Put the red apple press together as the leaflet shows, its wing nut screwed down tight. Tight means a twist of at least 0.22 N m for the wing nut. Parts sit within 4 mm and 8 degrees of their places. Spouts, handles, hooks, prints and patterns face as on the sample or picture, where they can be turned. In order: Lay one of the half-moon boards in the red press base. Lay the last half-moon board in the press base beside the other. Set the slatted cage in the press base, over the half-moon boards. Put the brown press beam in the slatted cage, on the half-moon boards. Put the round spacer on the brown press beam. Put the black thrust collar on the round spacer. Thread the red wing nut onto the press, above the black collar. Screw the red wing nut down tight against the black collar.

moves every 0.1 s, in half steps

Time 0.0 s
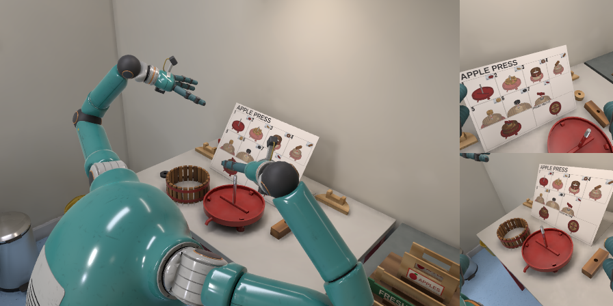C529 R520629460487544589598516507126t500425646i512574647m488574647e565653366 L475617559587543526527504404126t500575645i512426647m488426647e379648563

hold
B501503497
B505509490
B510518482
B515525476
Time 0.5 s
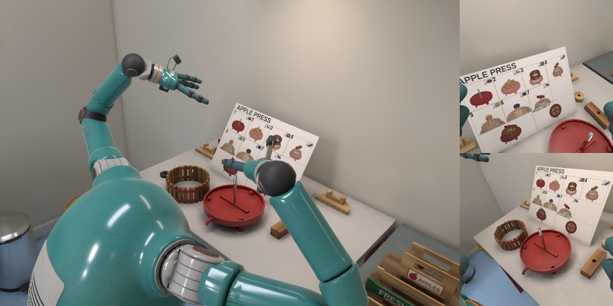C529 R520629462490544589599516503126t500425646i512574647m488574647e562653367 L479617563587543523524505403126t500575645i512426647m488426647e382648569

B517528473
B516526473
B512521477
B508514485
hold
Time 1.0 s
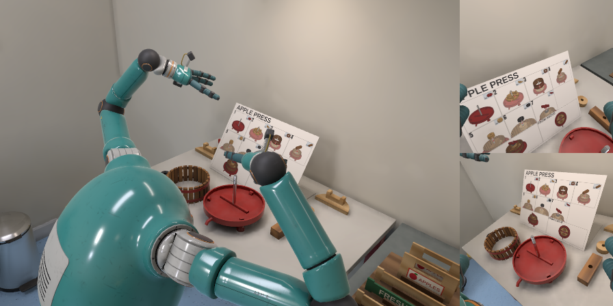C529 R521629470497544590599516495126t500425646i512574647m488574647e555653371 L488617574589543516516504401126t500575645i512426647m488426647e393648588

hold
hold
hold
hold
hold
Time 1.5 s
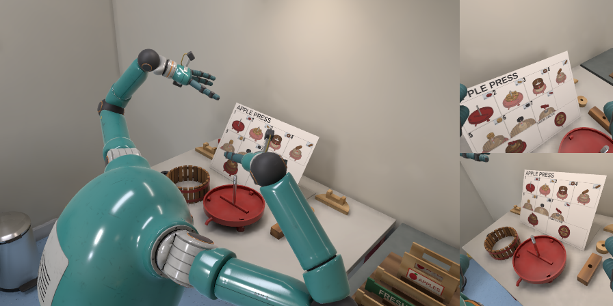C529 R521629469497544590599516495126t500425646i512574647m488574647e555653371 L488617573589543516516504401126t500575645i512426647m488426647e393648588

hold
hold
E489500
E465500
E435500
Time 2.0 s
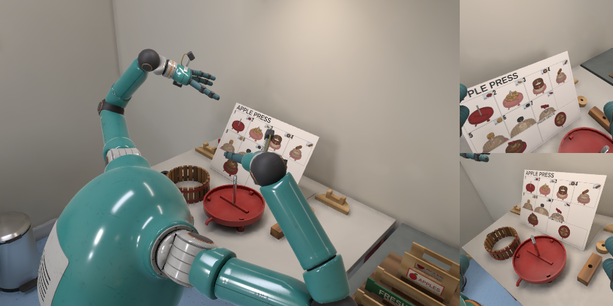C529 R521629469497544590599516495126t500425646i512574647m488574647e555653371 L488617573589543516516504401126t500575645i512426647m488426647e393648588

E415500
E417500
E440500
hold
hold
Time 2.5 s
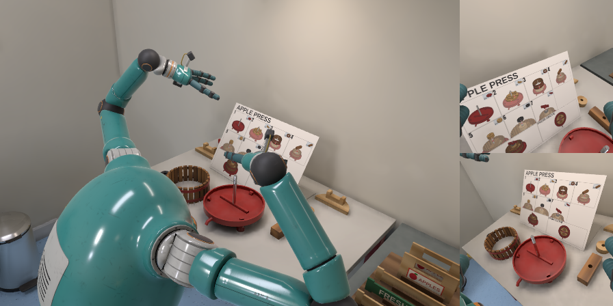C529 R521629469497544590599516495126t500425646i512574647m488574647e555653371 L488617573589543516516504401126t500575645i512426647m488426647e393648588

hold
hold
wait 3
L501500503
L501500506502500501500
L503502514503502502500
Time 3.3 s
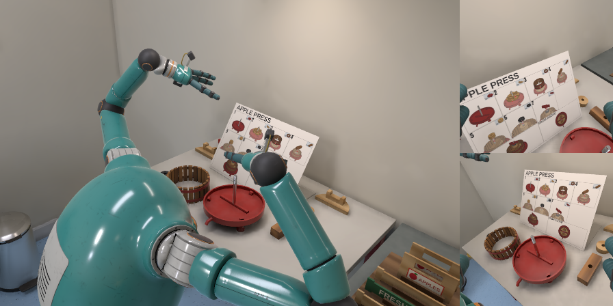C529 R521629469497544590599516495126t500425646i512574647m488574647e555653371 L488617574589543516516505401126t500575645i512426647m488426647e393648588

L506502523505504503500e508510506
L507504532505504503500e514512507
L508506537508506503500e514514507
L511510544511508505500e516518509
L515514549512508508500e520514509
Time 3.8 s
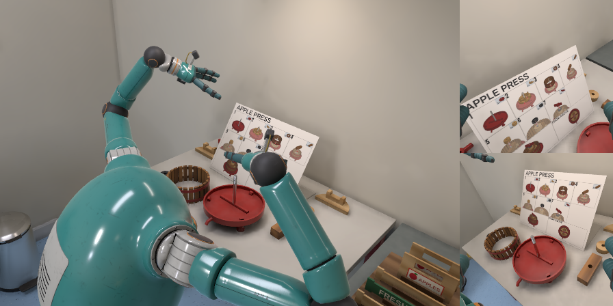C529 R521630469497544590599516495126t500425646i512574647m488574647e555653371 L490620584588546514509513401126t500575645i512426647m488426647e396652590

L520518552513510509500e526516511
L522518552513514509500e531514512
L528526551515516510500e531518512
L532526549516516511500e535514512
L536532547518518513500e541510511
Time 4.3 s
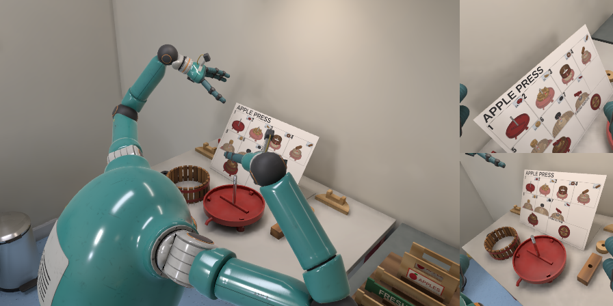C529 R521629469497544590599516495126t500425646i512574647m488574647e555653371 L498626598585553509494526404126t500575645i512426647m488426647e404656593

L541532543520522514500e544504511
L543536537520522514500e546506510
L543534530520522514500e543500508
L543532525520524514500e544496506
L541528521520524514500e547494506
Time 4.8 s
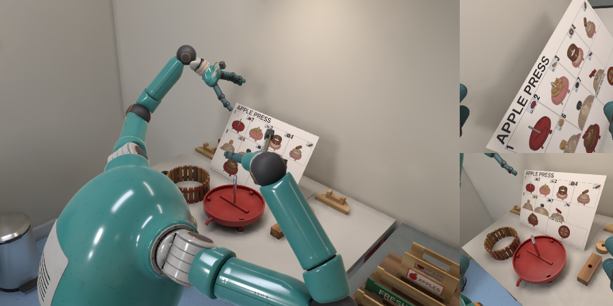C529 R521629469497544590599516495126t500425646i512574647m488574647e554653371 L509635606578562501469541414126t500575645i512426647m488426647e416656595

L540530516520522514500e541494504
L537526513518520513500e535490502
L529516511516520509500e529490501
L524516507513518509500e529490501
L521512505512514508500e520490499
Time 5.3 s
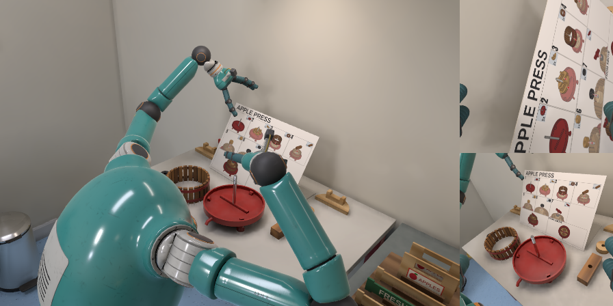C529 R521629469497544590599516495126t500425646i512574647m488574647e555653371 L518641609571570497449549429126t500575645i512426647m488426647e426654596

L518510503510510507500e516496499
L510504502508506503500e510494500
L504502501
L502502501
L500498500500500500500
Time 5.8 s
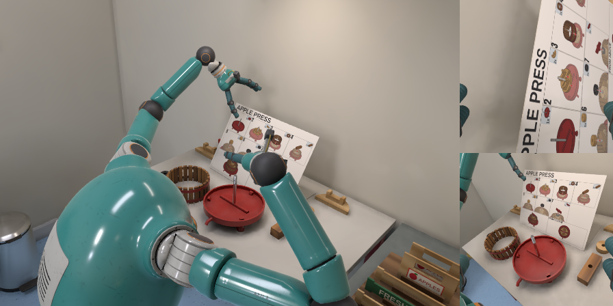C529 R521629469497544590599516495126t500425646i512574647m488574647e555653371 L520642610570572498446551433126t500575645i512426647m488426647e428653596

hold
hold
B500500502
B501501513
B503502530
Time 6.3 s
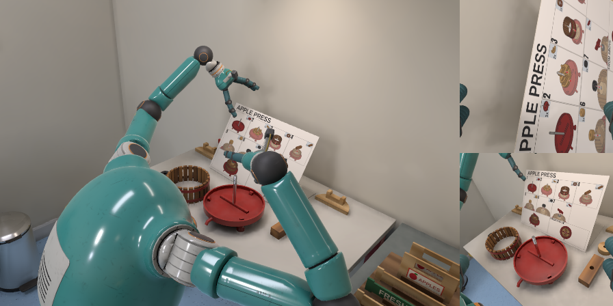C529 R521629472495544590599516498126t500425646i512574647m488574647e556653373 L516642612569572500447551432126t500575645i512426647m488426647e426653596

B504502547
B505503558
B506504563
B506504561
B505503553
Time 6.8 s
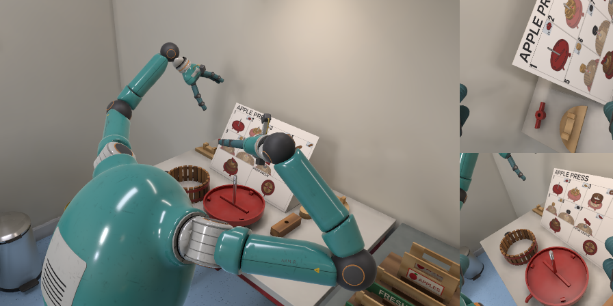C529 R516629492475544586597516519126t500425646i512574647m488574647e571653402 L481642628568572515463550422126t500575645i512426647m488426647e399653593

B503502538
B501501520
hold
hold
hold
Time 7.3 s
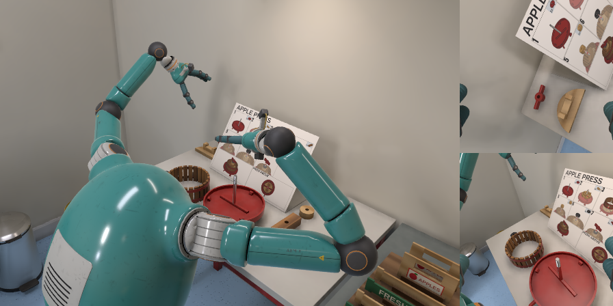C529 R515629497471544585596516524126t500425646i512574647m488574647e575653412 L473642630567572518467551420126t500575645i512426647m488426647e389653591

hold
hold
R502500499t500501500i500499500m500499500
R508504497499500498500t500509500i500491500m500491500 L501506502
R518510494498500497500t500512500i500488500m500488500 L502512503500500503500t500496500i500504500m500504500
R531516491493502495500t500511500i500489500m500489500 L502516506499502506500t500488500i500512500m500512500
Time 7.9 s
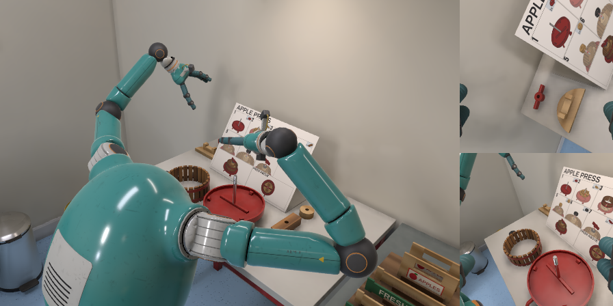C529 R516630496471545585596516524121t500430646i512568647m488568647e575655412 L473643631567572518467550420126t500575645i512426647m488426647e389653591

R541522488491502492500t500508499i500490499m500490499 L502520506499502506500t500488500i500512500m500512500
R550528483489502489500t500506500i500489500m500489500 L503526508498502507500t500490500i500511500m500511500
R559532481486504486500t500506500i500489500m500489500 L503530510497504510500t500493500i500511500m500511500
R565534479483506485500t500506500i500488500m500488500 L504534512497504512500t500494500i500511500m500511500
R566534481482506484500t500507500i500489500m500489500 L504538515498504514500t500495500i500511500m500511500
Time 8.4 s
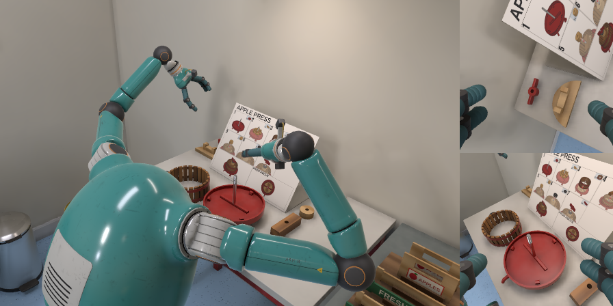C529 R531638491479557579598508520088t500444646i512549647m488549647e575662408 L473651633561578515461546420096t500559646i512446647m488446647e392654592

R565534479481504482500t500508500i500489500m500489500e497512490 L504540515497504515500t500494500i500511500m500511500
R565534479478504482500t500508500i500488500m500488500 L504540515497506515500t500493500i500511500m500511500
R566536481478504482500t500509500i500488500m500488500 L505542516497506515500t500492500i500511500m500511500
R566536481478504482500t500509500i500488500m500488500 L505540516495506517500t500491500i500512500m500512500
R565534479477504480500t500509500i500495500m500495500e488482466 L505540516496506518500t500491500i500512500m500512500
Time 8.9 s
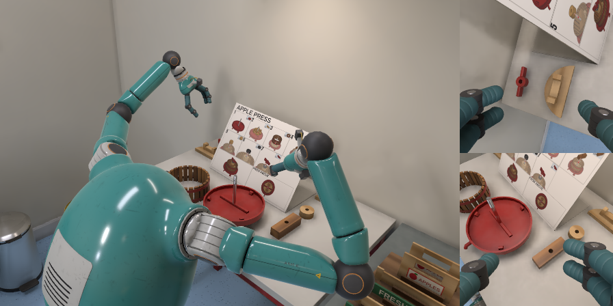C529 R549648486493574567599495516059t500456646i512532647m488532647e573664405 L474662637550586509451536421069t500548646i512462647m488462647e399656593

R564534480477504480500t500511500i500495500m500495500e480464449 L507542515496506518500t500491500i500511500m500511500
R564534480477504480500t500512500e480464452 L504542515496506518500t500491500i500506500m500506500
R565536482477504480500t500502499i500496499m500496499e484470467 L504540515495506517500t500489500i500504500m500504500
R566534481476502483500t500509498i500491498m500491498e483466472 L507542515495506517500i500501500m500501500
R566534481476502483500t500503499i500498499m500498499e483466472 L507542515496506518500t500494499i500506499m500506499
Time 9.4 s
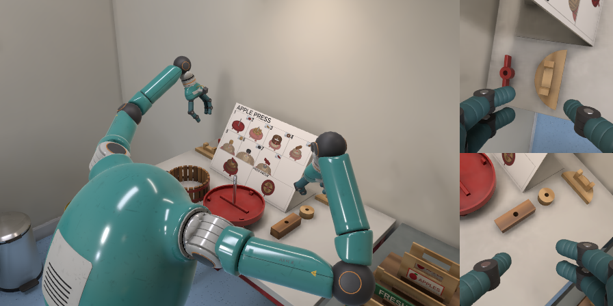C529 R568658480508587549597482517041t500468645i512525646m488525646e569655394 L476673641535594502441524423045t500534646i512472647m488472647e409656594

R564536480476504483500t500510498i500495499m500495499e488470484 L506542513496506518500t500496500i500501500m500501500
R564536480476504483500t500500501i500504501m500504501e491476489 L504540512495506517500t500494499i500504499m500504499
R566536481478502485500t500499501i500504501m500504501 L506544511494508515500t500497500i500498500m500498500
R566534481479502486500 L506544511494506515500
R565536479479502486500 L506546508497506515500
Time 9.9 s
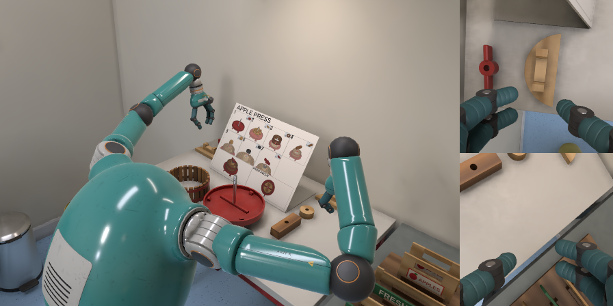C529 R586668474522593529594472520038t500472645i512526646m488526646e566649391 L477686644520598496433511426038t500528645i512474646m488474646e420656593

R564534480482502486500 L505540506497506512500
R560532483483500488500 L504538505496504511500
R554530485485500491500 L504534502496504511500
R541522488489502493500 L504530499499504508500
R528516490493502495500 L504526499499502506500
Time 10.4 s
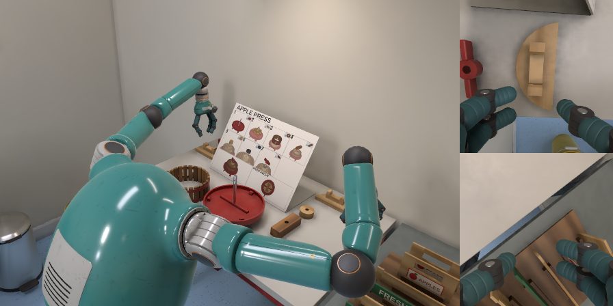C529 R601676469530594515591467524039t500471645i512527647m488527647e566647392 L478696645510599492429501429039t500528646i512473647m488473647e428657592

R518510494495500497500 L500520500
R512508496496500498500 L500512500
R507504499 L500506500
hold
hold
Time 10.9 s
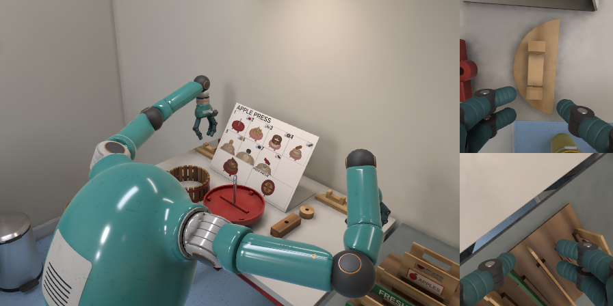C529 R604678468532594512591466524039t500471645i512527647m488527647e567648393 L478699645509599492429500429039t500528646i512473647m488473647e429658592

hold
L504516499
L506532498498500501500
L506540498
L505540496
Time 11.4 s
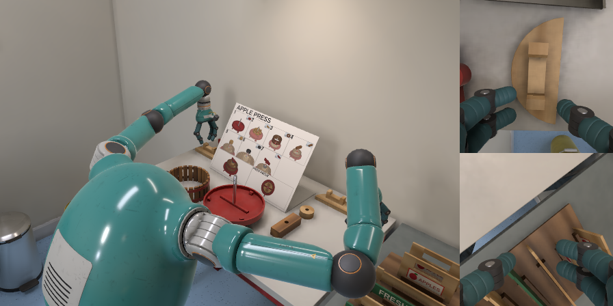C529 R604678468532594512591466524039t500471645i512527647m488527647e567648393 L479705645508599491429499429039t500528646i512473647m488473647e429661592

L505538496
L503534498
L503528498
L502522499
L502512499
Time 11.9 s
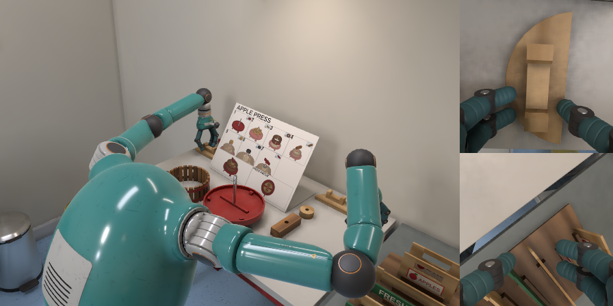C529 R604678468532594512591466524039t500471645i512527647m488527647e567648393 L480713644508599491429500429039t500528646i512473647m488473646e428666592

hold
hold
Lt500496500i500504500m500504500
Lt500488500i500512500m500512500
Lt500488500
Lt500492500i500507500m500508500
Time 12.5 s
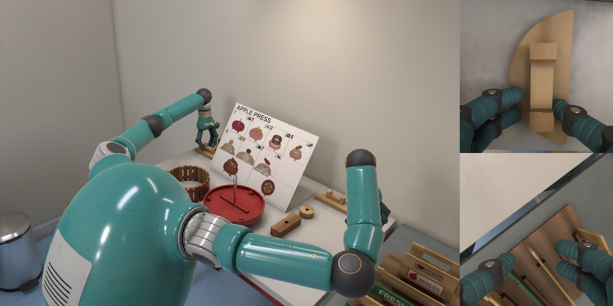C529 R604678468532594512591466524039t500471645i512527647m488527647e567648393 L480713644509599491429500429024t500521646i512481647m488479647e428666592

Lt500495497i500502498m500503498
Lt500487493i500506496m500507496
Lt500480490i500513494m500513494
L500500500t500483492
Lt500482492i500516494m500514495
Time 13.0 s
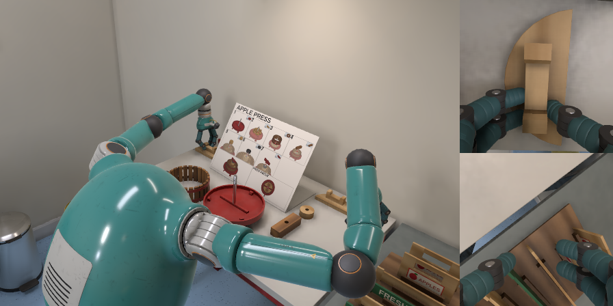C529 R604678468532594512591466524039t500471645i512527647m488527647e567648393 L480713644508599491429500429015t500515643i512484645m488484645e428666592

hold
hold
L499480498500508500500
L497460492500520500500
L490452477500542500500
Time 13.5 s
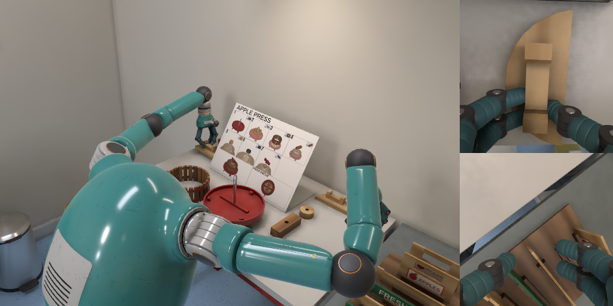C529 R604678468532594512591466524039t500471645i512527647m488527647e567648393 L480709643508599491425500434015t500516644i512484645m488484645e428665592

L482456461500562500500
L476462453497574500500e452486507
L477468449497580500500e449470507
L482474448498582501500e451462503
L483476447498582501500e457458501
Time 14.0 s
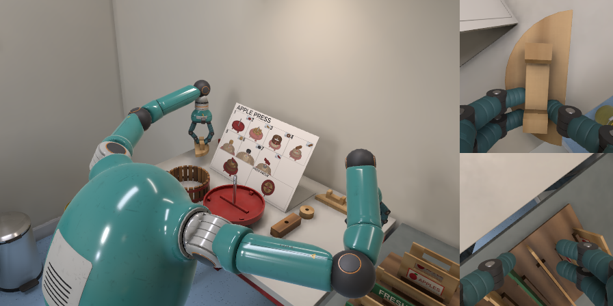C529 R604678468532594512591466524039t500471645i512527647m488527647e567648393 L474699631500599488400500497015t500516644i512484645m488484645e416659594

L485480448497582500500e464466500
L486482450497582500500e468470498
L487484452497580500500e472472497
L489482450497580500500
L490484449498582501500e479478496
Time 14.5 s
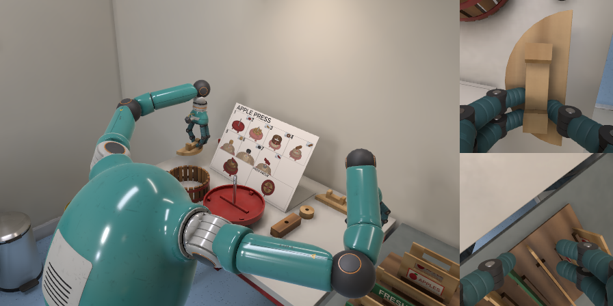C529 R604678468532594512591466524039t500471645i512527647m488527647e567648393 L470695618493599491421500561015t500516644i512484645m488484645e407651594

L490486449498582501500e482476496
L492484448497582500500
L493486447497582500500
L495484445500580500500
L494484444500580500500
